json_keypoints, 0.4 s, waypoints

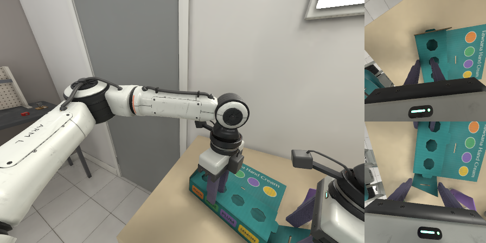R 390 -111 913, 7 19 -98, 93 -36 0, 88. L 425 60 915, 0 1 -100, 93 -36 0, 34. Base. Camera 153 39 1271, 81 38 -44, 43 -90 0
{"right": {"points": [381.1, -132.8, 1030.4, 339.3, -91.3, 912.7, 440.4, -129.7, 912.9]}, "left": {"points": [425.0, 59.8, 1035.4, 450.4, 50.7, 915.4, 400.5, 70.1, 915.3]}, "base": [0.0, 0.0, 0.000]}

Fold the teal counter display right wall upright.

{"right": {"points": [395.4, -98.9, 1046.0, 353.6, -65.3, 927.1, 448.4, -102.5, 926.9]}, "left": {"points": [424.8, 59.9, 1034.7, 445.6, 52.3, 914.7, 404.9, 68.0, 914.6]}, "base": [-0.1, -0.1, 0.000]}
